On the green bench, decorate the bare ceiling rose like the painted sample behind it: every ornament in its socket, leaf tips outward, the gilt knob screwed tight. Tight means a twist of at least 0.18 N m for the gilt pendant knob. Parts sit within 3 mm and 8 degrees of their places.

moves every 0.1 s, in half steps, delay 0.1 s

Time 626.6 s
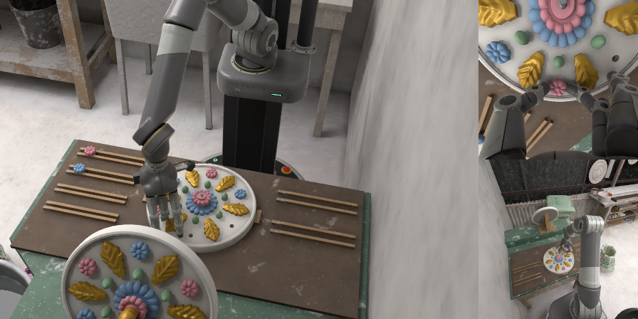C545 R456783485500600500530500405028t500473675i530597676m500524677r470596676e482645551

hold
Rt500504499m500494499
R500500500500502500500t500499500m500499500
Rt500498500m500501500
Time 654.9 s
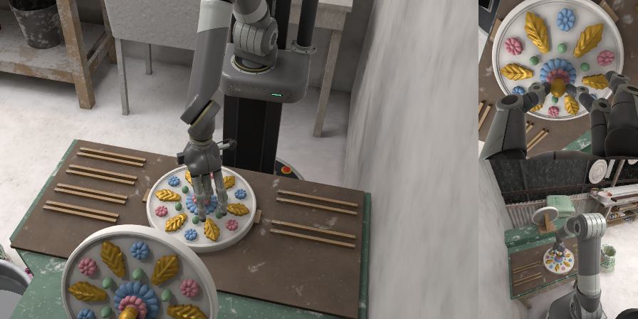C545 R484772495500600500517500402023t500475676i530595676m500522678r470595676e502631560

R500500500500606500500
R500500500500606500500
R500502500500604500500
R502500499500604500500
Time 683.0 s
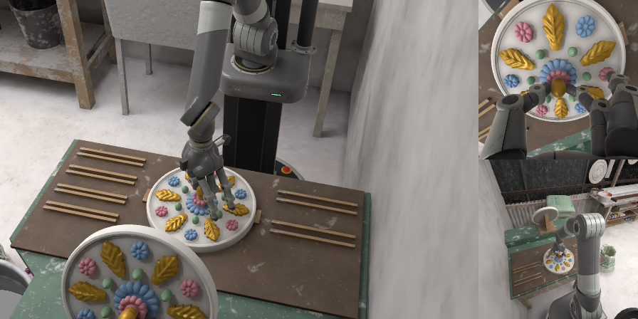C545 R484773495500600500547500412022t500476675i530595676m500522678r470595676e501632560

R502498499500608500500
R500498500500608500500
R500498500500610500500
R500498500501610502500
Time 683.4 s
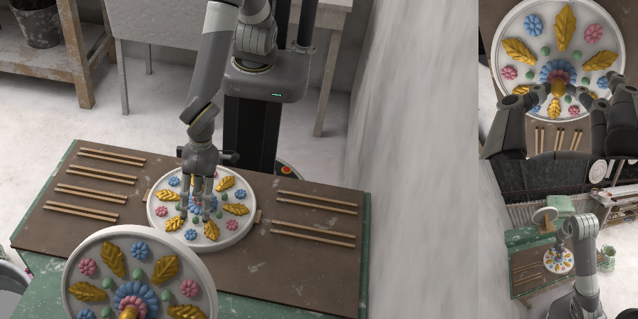C545 R484773495500600500464500407022t500476675i530595676m500522678r470595676e508632558

R500498500501608502500
R500498500500608500500
R500498500500610500500
R500498500500610500500
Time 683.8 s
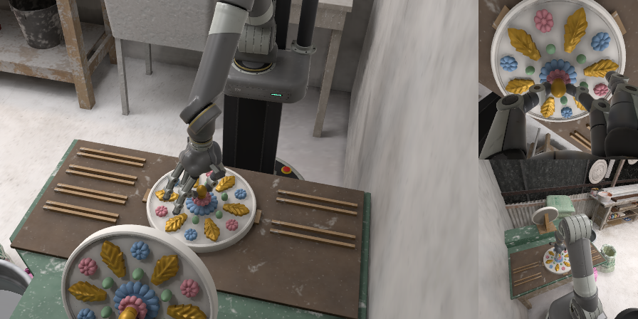C545 R484773495500600500406500467022t500476675i530595676m500522678r470595676e515632555

R500498500500608500500
R500498500500608500500
R500498500500608500500
R500498500500610500500
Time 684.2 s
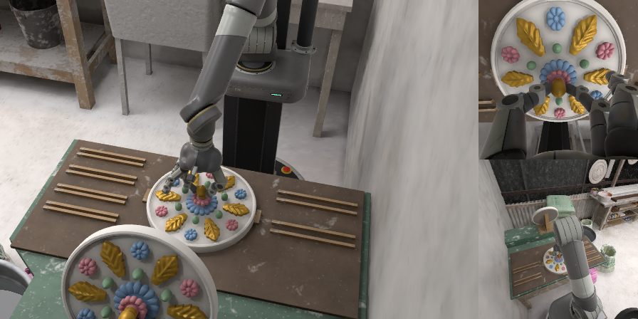C545 R484773495500600500413500549022t500476675i530595676m500522678r470595676e522634553

R500498500500608500500
R500498500500606500500
R500498500500588500500
R500498500500556500500
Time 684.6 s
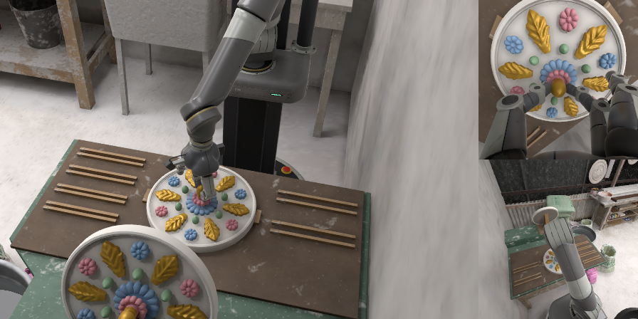C545 R484773495500600500473500596022t500476675i530595676m500522678r470595676e530636550

R500498500500528500500
R500498500500510500500
hold
hold
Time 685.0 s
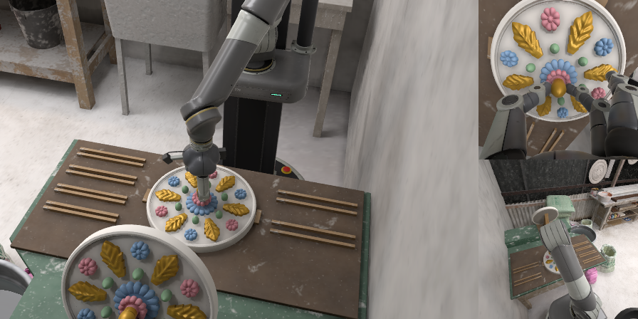C545 R484773495500600500485500599022t500476675i530595676m500522678r470595676e532637549

hold
hold
R501496502
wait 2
R500496500500506500500
R500496500500514500500
R501496502500524500500
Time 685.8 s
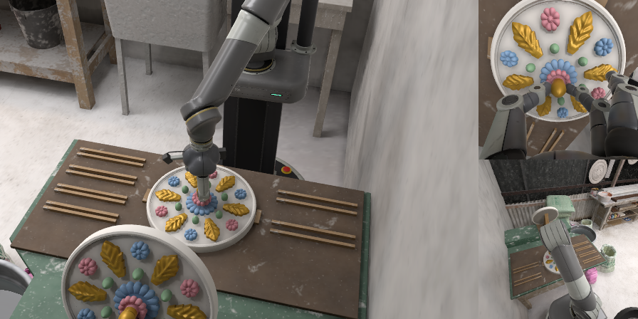C545 R484773495500600500490500599022t500476675i530595676m500522678r470595676e532637549

R501496502500532500500
R500496500500538500500
R500496500500538500500
R501496502498538501500
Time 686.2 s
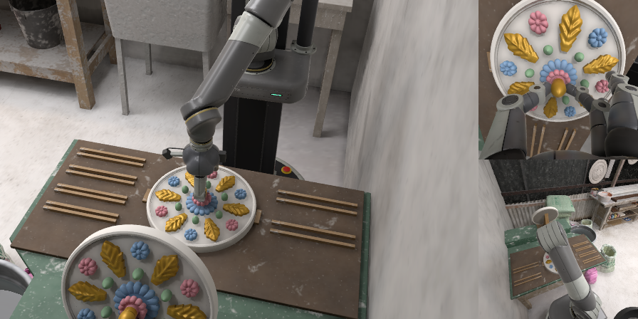C545 R484773495500600501513499599022t500476675i530595676m500522678r470595676e536639548

R501496502498540501500
R500496500500540500500
R500496500499536498500
R500496500499528498500
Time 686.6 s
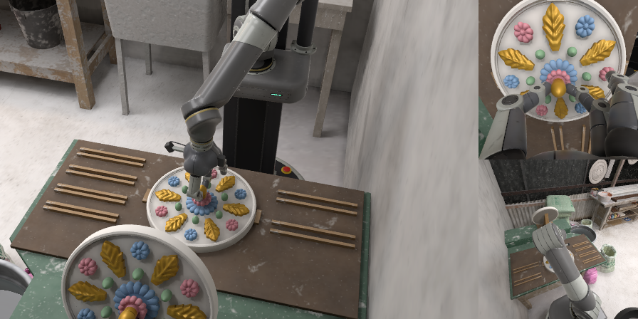C545 R484773495500600500543500590022t500476675i530595676m500522678r470595676e539640546

R501496502500520500500
R500500500500496500500
hold
hold
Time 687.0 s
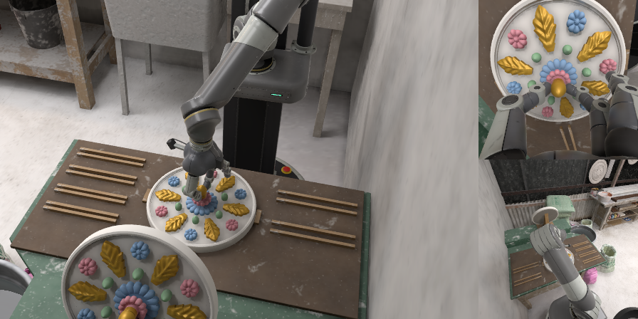C545 R484773495500600500545500590022t500476675i530595676m500522678r470595676e539641546

hold
hold
R501498502498504501500
R501498502498508501500
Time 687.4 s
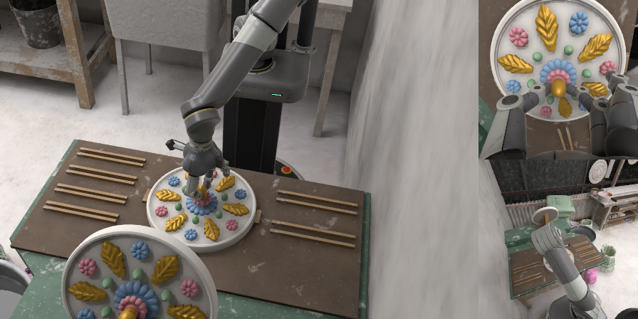C545 R484773495500600500545500589022t500476675i530595676m500522678r470595676e539640546

R500498500500512500500
R500498500500516500500
R500498500500514500500
R500498500500510500500
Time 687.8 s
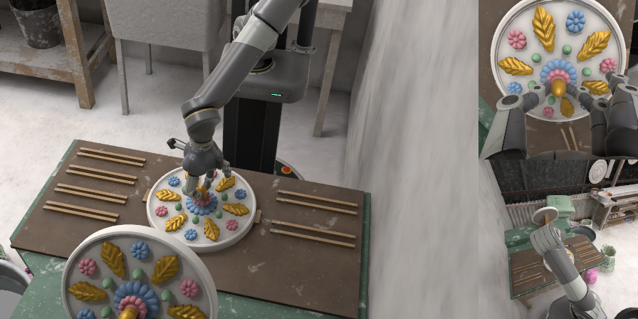C545 R484773495500600500552500586023t500476675i530595676m500522678r470595676e541641546

hold
hold
R500500500500506500500t500512496m500481493
Rt500501500m500499500
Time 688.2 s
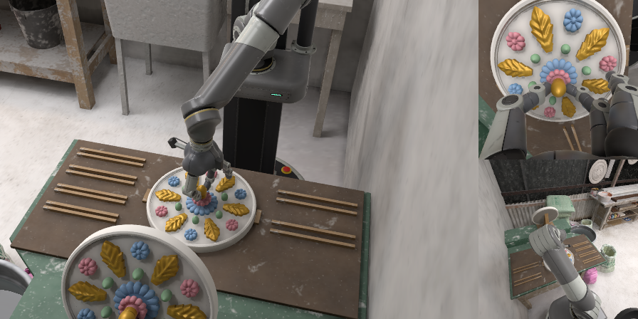C545 R484773495500600500553500585023t500476675i530595676m500522678r470595676e541641545

Rt500498500m500501500
R499500503498504501500t500497500m500502500
Rt500496500m500503500
R498498501t500492500i500508496m500508500r500508496
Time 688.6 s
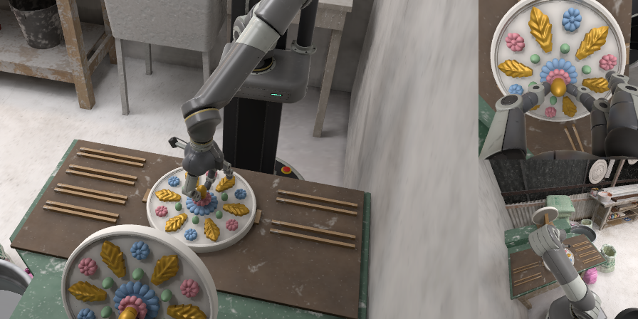C545 R484773495500600500555500583028t500473676i530595676m500525679r470595676e541641546

R500486500t500483499i500517491m500515499r500517491
R498470501t500481500i500520487m500518500r500517490
R492444507i500519487m500514500r500516489
R485420510500498500500t500492500i500513490m500508500r500513490
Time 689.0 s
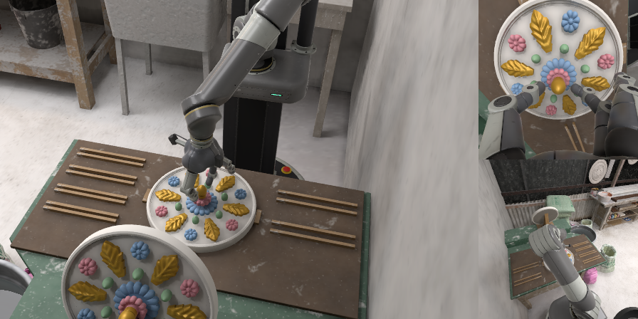C545 R484768495499600500556501583060t500457676i530612667m500541678r470611668e541638550

R485408510i500509493r500511491
R490404507502498499500r500507494
R495406503i500502498r500504497
R498412501
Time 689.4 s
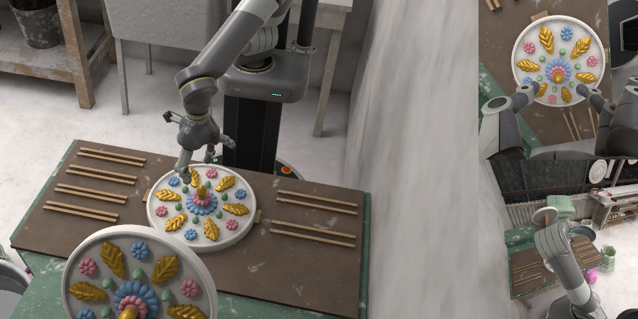C545 R481748497500600499555501584070t500452676i530623659m500546678r470623658e540630562

R499436498i500502498
R499462498i500503497
R499484498
hold
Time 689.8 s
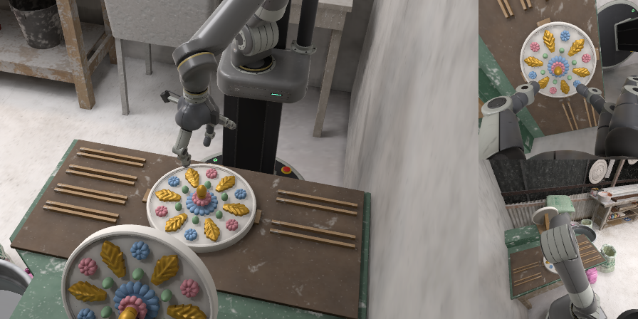C545 R481735497500600500555500584070t500452676i530622659m500546678r470625657e539627567

hold
hold
hold
hold
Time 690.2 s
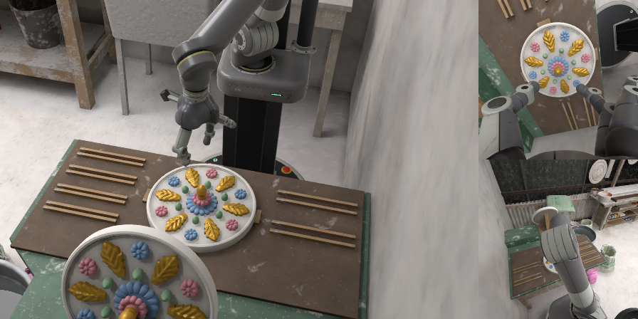C545 R481735497500600500555500584070t500452676i530622659m500546678r470624657e539627567

hold
hold
hold
hold
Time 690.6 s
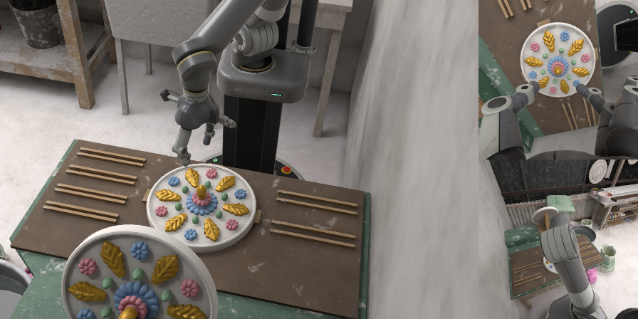C545 R481735497500600500555500584070t500452676i530622659m500546678r470624657e539627567

done
